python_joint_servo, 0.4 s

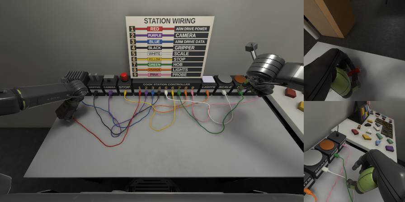R joints 110 70 -115 116 -126 93 -42, 477 -418 1025, 34 3 -94, 9 -100 0, 15, tips 15 25 124, 15 68 126, 6 43 74, -10 40 66, -21 39 60. L joints 82 50 -114 81 -111 93 -2, 459 458 838, 22 19 -96, 71 -70 2, 0, tips 18 -35 105, 19 -56 107, 6 -44 71, -10 -41 64, -21 -39 58. Torso joints 452. Base. Head 0 51. Camera 99 0 1415, 62 0 -78, 0 -100 0
right.servo_j([1.919, 1.215, -2.003, 2.020, -2.203, 1.628, -0.731])
right.gripper.move(0.015)
right.move_thumb(0.015, 0.025, 0.124)
right.move_index(0.015, 0.068, 0.126)
right.move_middle(0.006, 0.043, 0.074)
right.move_ring(-0.010, 0.040, 0.066)
right.move_little(-0.021, 0.039, 0.060)
left.servo_j([1.438, 0.881, -1.998, 1.413, -1.946, 1.615, -0.027])
left.gripper.move(0.000)
left.move_thumb(0.018, -0.035, 0.105)
left.move_index(0.019, -0.056, 0.107)
left.move_middle(0.006, -0.044, 0.071)
left.move_ring(-0.010, -0.041, 0.064)
left.move_little(-0.021, -0.039, 0.058)
torso.move(0.452)
base.move(0.000, 0.000, 0.000)
head.move(0.002, 0.897)

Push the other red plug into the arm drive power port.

right.gripper.move(0.016)
right.move_thumb(0.016, 0.025, 0.124)
right.move_middle(0.006, 0.043, 0.073)
right.move_ring(-0.010, 0.041, 0.065)
right.move_little(-0.021, 0.039, 0.059)
left.servo_j([1.585, 1.066, -1.979, 1.630, -2.051, 1.518, -0.340])
left.move_thumb(0.019, -0.050, 0.097)
left.move_index(0.022, -0.041, 0.098)
left.move_middle(0.007, -0.044, 0.067)
left.move_ring(-0.010, -0.040, 0.059)
left.move_little(-0.020, -0.040, 0.055)
